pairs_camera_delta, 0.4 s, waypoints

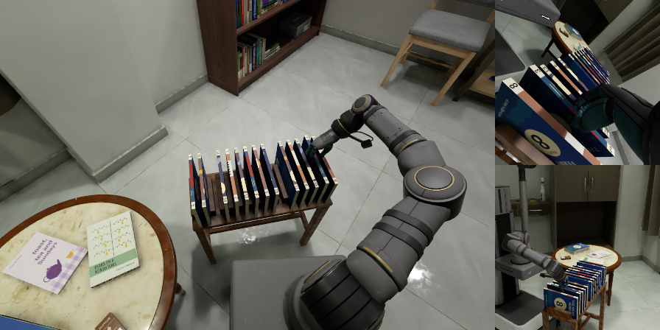R 230 -22 795, -5 61 79, -98 13 -16, 6, tips 13 31 104, 20 50 105, 5 49 105. Base. Camera 1234, 0 -60 -80

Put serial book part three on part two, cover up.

position x=-3 y=-63 z=-85 rotation rx=+0.6 ry=+2.2 rz=-1.7 grip=-6 thumb thumb_x=+3 thumb_y=+20 thumb_z=-9 index index_x=-1 index_y=-9 index_z=-4 middle middle_x=-1 middle_y=-11 middle_z=-5 | base forward=+0 left=+0 turn_left=+0.0
